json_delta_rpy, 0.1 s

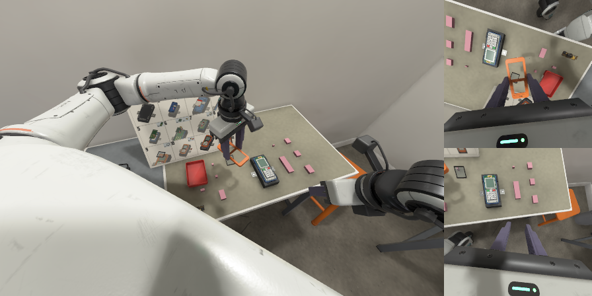R 422 -140 142, 37 11 -92, 49 -87 9, 40. L 428 151 143, 6 -4 -100, -94 32 -7, 50. Base. Head 28 52. Camera 136 36 557, 54 29 -79, 48 -88 0

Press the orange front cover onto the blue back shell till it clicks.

{"left": {"position": {"x": 11.2, "y": -22.6, "z": -9.5}, "rotation": {"roll": 0.9, "pitch": 0.9, "yaw": -5.5}, "grip": 0.36}}
